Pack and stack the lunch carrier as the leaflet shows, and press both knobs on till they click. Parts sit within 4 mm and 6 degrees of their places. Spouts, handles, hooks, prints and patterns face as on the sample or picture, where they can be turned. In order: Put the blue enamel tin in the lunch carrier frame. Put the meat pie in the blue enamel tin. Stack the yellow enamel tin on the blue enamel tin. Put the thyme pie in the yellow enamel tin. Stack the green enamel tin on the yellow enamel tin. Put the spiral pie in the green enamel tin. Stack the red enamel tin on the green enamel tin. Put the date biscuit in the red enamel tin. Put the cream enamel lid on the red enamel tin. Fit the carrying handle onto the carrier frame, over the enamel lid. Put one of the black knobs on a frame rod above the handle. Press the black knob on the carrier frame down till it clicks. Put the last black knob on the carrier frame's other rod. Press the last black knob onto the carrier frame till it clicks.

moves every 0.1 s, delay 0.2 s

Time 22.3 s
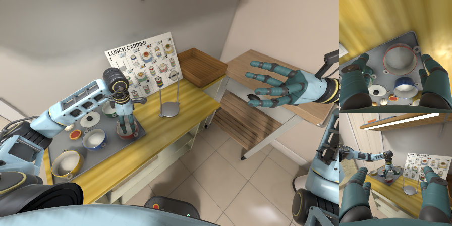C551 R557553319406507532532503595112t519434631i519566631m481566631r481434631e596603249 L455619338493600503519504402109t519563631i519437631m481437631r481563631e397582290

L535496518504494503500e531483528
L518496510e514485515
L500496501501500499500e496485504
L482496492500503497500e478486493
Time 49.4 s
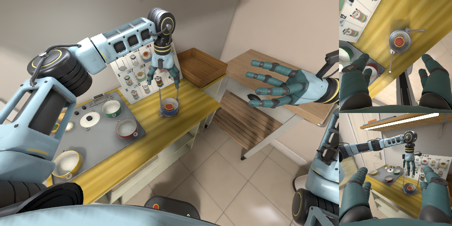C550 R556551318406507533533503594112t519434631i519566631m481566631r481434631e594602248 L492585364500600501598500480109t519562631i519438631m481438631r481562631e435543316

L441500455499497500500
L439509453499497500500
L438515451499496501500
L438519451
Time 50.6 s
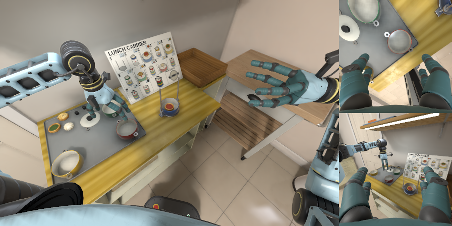C550 R556551318406507533533503594112t519434631i519566631m481566631r481434631e595601248 L440595326501600501600499490109t519562631i519438631m481438631r481562631e381549282

L441530453499496500500e487496415
L441530453499496500500
L441530453499497500500
L443530454499497500500
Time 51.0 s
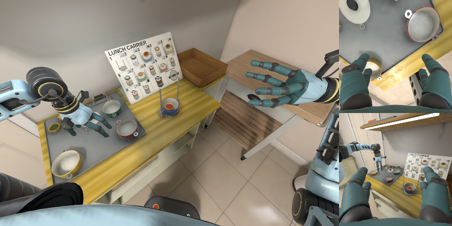C550 R556551319406507533533503594112t519434631i519566631m481566631r481434631e595601249 L422605313500600501600500494109t519562631i519438631m481438631r481562631e373548257

L446530457499497501500e514491435
L453531462500497501500e515491447
L461530468500497501500e514494463
L471526476e510496476
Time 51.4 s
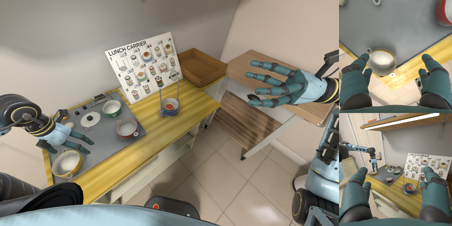C551 R557553319406507532532503595112t519434631i519566631m481566631r481434631e596603249 L405616300501600500600499498109t519562631i519438631m481438631r481562631e376547232

L480519483
L489511490
hold
hold
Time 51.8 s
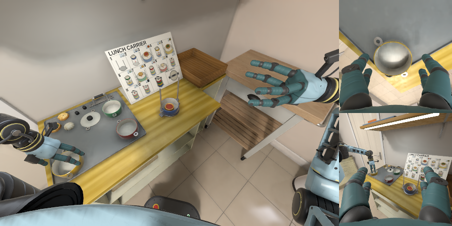C550 R556551319406507533533503594112t519434631i519566631m481566631r481434631e595601249 L395622294501600500600499500109t519562631i519438631m481438631r481562631e378544223

L500500498
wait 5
L501499499
hold
hold
L501504500
L501510500
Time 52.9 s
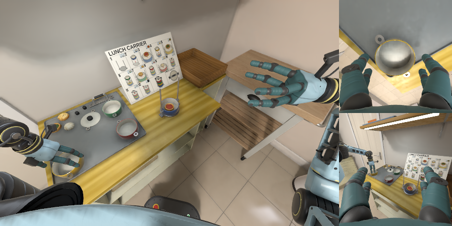C551 R557553319406507532532503595112t519434631i519566631m481566631r481434631e596603249 L395624292500600500600500500109t519562631i519438631m481438631r481562631e380545221

L500518500
L499523499
L499521499500501500500
L500516499
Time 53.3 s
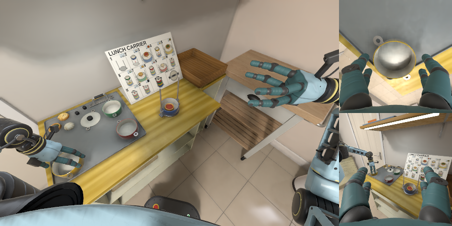C551 R557553319406507532532503595112t519434631i519566631m481566631r481434631e596603249 L395628292500600500600500500109t519562631i519438631m481438631r481562631e379546222

hold
hold
hold
Lt500494500i500505500m500506500r500494500
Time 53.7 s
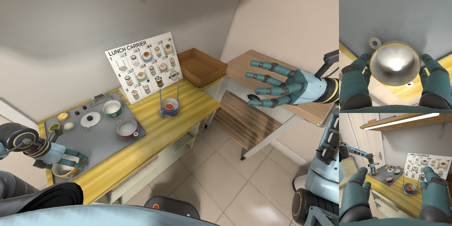C551 R557553319406507532532503595112t519434631i519566631m481566631r481434631e596603249 L395633292500600500600500500109t519562631i519438631m481438631r481562631e378546225

Lt500488500i500511500m500512500r500488500
L500500499t500488500i500511500m500512500r500489500
Lt500488500i500510500m500511500r500489500
Lt500499500i500499500m500502500r500499500
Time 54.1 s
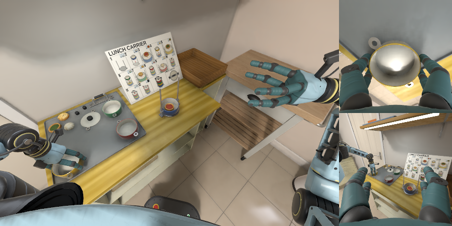C551 R557553319406507532532503595112t519434631i519566631m481566631r481434631e596603249 L395633292500600500600500500093t519554631i519445632m481445631r481555632e378546225

Lt500493501i500510502m500513502r500490502
Lt500487501i500522502m500524502r500480501
Lt500481501i500529501m500531501r500472501
Li500527500r500473500
Lm500528500r500472500
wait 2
L501496499
L502491500500499500500
L509480505500496500500e500502498
